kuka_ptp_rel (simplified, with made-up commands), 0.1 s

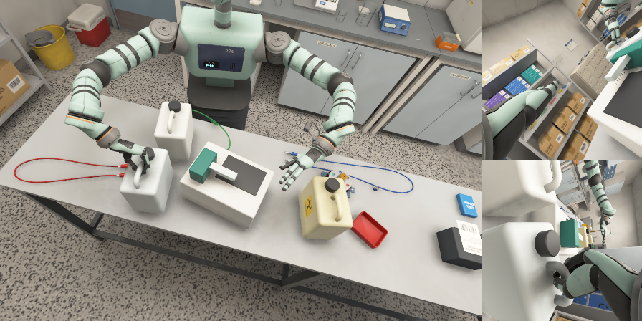R joints 80 58 -44 67 134 -86 -59, 648 -228 189, 50 6 -87, -12 99 0, 0, tips 15 41 101, 20 52 105, 5 46 104. L joints 79 67 -51 76 123 -49 -10, 670 229 226, 33 -32 -89, -67 59 -46, 25, tips 47 -87 62, 23 -121 81, 4 -129 86. Torso joints 237. Base. Camera 1003 6 853, -52 10 -85, 1 99 11

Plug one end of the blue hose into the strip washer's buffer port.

R: PTP_REL {A1 0.01, A2 -0.05, A3 0.00, A4 -0.13, A5 0.02, A6 -0.04, A7 -0.07}
R: GRIP(8.0)
R: SET_thumb({thumb_x -0.5, thumb_y -9.7, thumb_z 1.9})
R: SET_index({index_x 0.0, index_y 5.8, index_z 0.2})
R: SET_middle({middle_x -0.1, middle_y 7.3, middle_z 0.8})
L: PTP_REL {A1 0.03, A2 -0.07, A3 -0.02, A4 -0.10, A5 0.00, A6 -0.03, A7 -0.02}
L: GRIP(25.2)
